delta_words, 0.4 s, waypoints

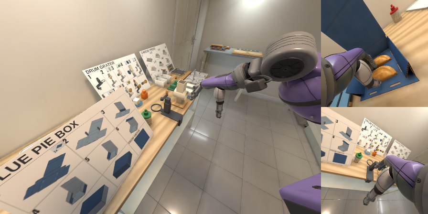R 161 253 301, -3 100 4, -59 -5 80, 96, tips 15 -12 123, 21 103 125, 4 106 125, -13 107 122. L -549 468 -256, -18 98 1, 85 16 -50, 40, tips 15 -17 124, 21 -72 126, 4 -73 126, -12 -68 122. Base. Camera 507, 0 66 75, 100 0 0

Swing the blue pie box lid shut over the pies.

R left 20 up 55 away 6 tipaway 2 cw 1 tipleft 2t500500500i500502500m500500500r500500500 L right 14 up 52 away 10 tipaway 2 cw 13 tipright 5 open 11t500504500i500493500m500494500r500488500 B500500500
